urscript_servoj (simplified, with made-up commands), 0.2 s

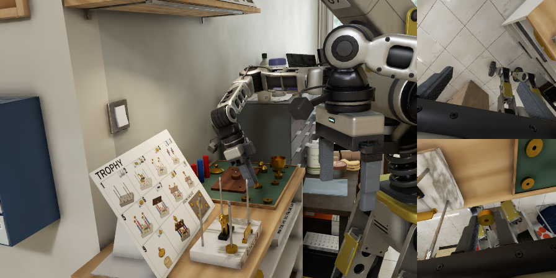R joints 92 51 -107 110 109 -77 84, 345 -174 124, -32 19 -93, -51 -86 0, 27. L joints 137 77 -118 117 -72 102 -140, 342 344 305, 0 0 -100, 0 -100 0, 110. Torso joints 437. Base. Camera 629 843 535, -15 -96 -25, -98 17 -6
right: servoj([1.6087, 0.8889, -1.8668, 1.9164, 1.8946, -1.3367, 1.4670])
right: rq_move(192)
left: servoj([2.3998, 1.3411, -2.0525, 2.0460, -1.2627, 1.7832, -2.4468])
left: rq_move(0)
set_torso([0.437])
set_base([0.000, 0.000, 0.0000])

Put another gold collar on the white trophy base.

right: servoj([1.6336, 0.7695, -1.8355, 1.7804, 1.9679, -1.3234, 1.5713])
right: rq_move(203)
left: servoj([2.4301, 1.3361, -2.0835, 2.0429, -1.2557, 1.7785, -2.4503])
set_torso([0.435])
set_base([0.000, 0.000, -0.0002])
